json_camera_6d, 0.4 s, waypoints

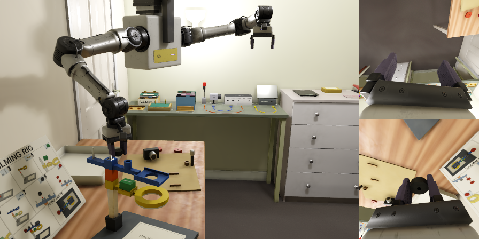R -235 122 1207, 0 96 29, -83 16 -53, 36. L 441 -390 1699, 0 98 20, -93 -8 36, 94. Base. Camera 691, 0 -96 -28
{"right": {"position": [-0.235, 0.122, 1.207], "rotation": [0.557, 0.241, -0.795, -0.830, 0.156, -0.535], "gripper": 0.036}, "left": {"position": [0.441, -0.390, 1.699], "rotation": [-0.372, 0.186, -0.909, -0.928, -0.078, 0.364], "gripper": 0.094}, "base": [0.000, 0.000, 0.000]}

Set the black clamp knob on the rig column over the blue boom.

{"right": {"position": [-0.229, 0.076, 1.062], "rotation": [0.873, 0.149, -0.465, -0.488, 0.244, -0.838], "gripper": 0.028}, "left": {"position": [0.441, -0.390, 1.699], "rotation": [-0.372, 0.187, -0.909, -0.928, -0.077, 0.364], "gripper": 0.094}, "base": [0.000, 0.000, 0.000]}
